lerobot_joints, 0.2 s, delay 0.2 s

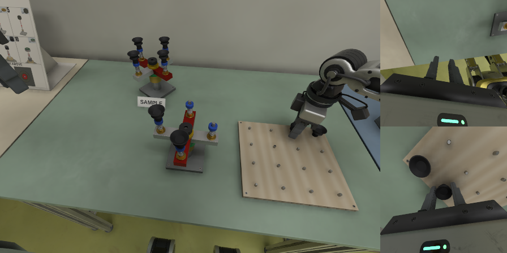R joints 75 51 -86 93 -100 83 -24, 471 -264 829, 0 0 -100, -91 41 0, 34. L joints 98 80 -71 118 -75 113 20, 330 349 1052, 0 0 -100, -38 -93 0, 25. Torso joints 375. Base. Camera 115 9 1242, 62 7 -78, 12 -99 0
{"right_j1.pos": 74.9, "right_j2.pos": 51.0, "right_j3.pos": -85.9, "right_j4.pos": 92.8, "right_j5.pos": -99.9, "right_j6.pos": 82.9, "right_j7.pos": -23.9, "right_grip.pos": 31, "left_j1.pos": 98.1, "left_j2.pos": 79.6, "left_j3.pos": -71.2, "left_j4.pos": 118.4, "left_j5.pos": -75.2, "left_j6.pos": 112.6, "left_j7.pos": 19.8, "left_grip.pos": 22, "t1.pos": 374.7, "forward.pos": 0.0, "left.pos": 0.0, "turn_left.pos": 0.0}

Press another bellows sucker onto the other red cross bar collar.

{"right_j1.pos": 76.3, "right_j2.pos": 51.3, "right_j3.pos": -85.2, "right_j4.pos": 93.7, "right_j5.pos": -99.0, "right_j6.pos": 84.7, "right_j7.pos": -23.5, "right_grip.pos": 0, "left_j1.pos": 98.1, "left_j2.pos": 79.6, "left_j3.pos": -71.2, "left_j4.pos": 118.4, "left_j5.pos": -75.2, "left_j6.pos": 112.6, "left_j7.pos": 19.8, "left_grip.pos": 22, "t1.pos": 374.8, "forward.pos": -0.1, "left.pos": 0.0, "turn_left.pos": 0.0}
